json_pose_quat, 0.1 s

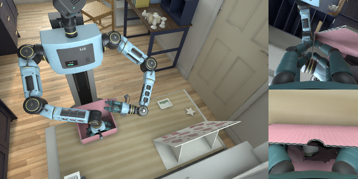R 441 10 29, -8 5 -100, 2 -100 -6, 112, tips 19 -73 127, 19 72 127, -19 73 127, -19 -79 124. L 375 87 202, -40 -90 18, -39 -1 -92, 0, tips 18 7 131, 19 -6 130, -19 -9 131, -19 4 129. Base. Camera 931 -46 1051, -56 31 -77, 40 91 8
{"right": {"position": [0.441, 0.010, 0.029], "rotation": [0.028, -0.999, -0.012, 0.038], "gripper": 0.112, "thumb": [0.019, -0.073, 0.127], "index": [0.019, 0.072, 0.127], "middle": [-0.019, 0.073, 0.127], "ring": [-0.019, -0.079, 0.124]}, "left": {"position": [0.375, 0.087, 0.202], "rotation": [0.293, -0.020, -0.640, 0.710], "gripper": 0.000, "thumb": [0.018, 0.007, 0.131], "index": [0.019, -0.006, 0.130], "middle": [-0.019, -0.009, 0.131], "ring": [-0.019, 0.004, 0.129]}, "base": [0.000, 0.000, 0.000]}

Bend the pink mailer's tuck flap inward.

{"right": {"position": [0.441, 0.003, 0.019], "rotation": [-0.002, -0.999, -0.012, 0.035], "thumb": [0.019, -0.072, 0.127], "index": [0.019, 0.071, 0.128], "ring": [-0.019, -0.028, 0.136]}, "left": {"position": [0.374, 0.088, 0.196], "rotation": [0.331, 0.029, -0.622, 0.709], "thumb": [0.018, -0.013, 0.120], "index": [0.019, 0.018, 0.116], "middle": [-0.019, 0.021, 0.113], "ring": [-0.019, -0.016, 0.117]}}
